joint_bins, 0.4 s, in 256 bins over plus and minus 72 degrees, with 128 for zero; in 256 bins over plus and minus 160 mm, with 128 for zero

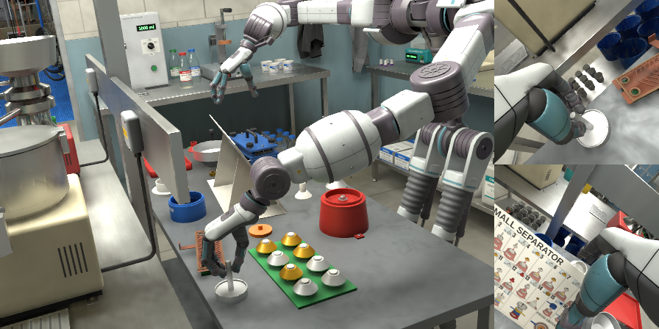R joints 108 73 -98 125 -121 66 -121, 618 -315 345, 0 0 -100, 100 0 0, 119, tips 21 -14 152, 30 130 154, 6 130 155. L joints 84 35 -89 49 85 -35 -1, 937 337 82, 0 0 -100, -96 27 0, 13, tips 21 -40 153, 33 -74 154, 9 -73 154. Torso joints 543. Base. Camera 1266 1349 716, -35 -88 -34, -91 40 -9

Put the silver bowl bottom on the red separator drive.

128 128 128 128 128 128 128 255 128 128 128 128 128 128 128 128 128 128 128 128 128 128 128 128 16 128 130 128 128 132 128 128 133 128 128 128 128 128
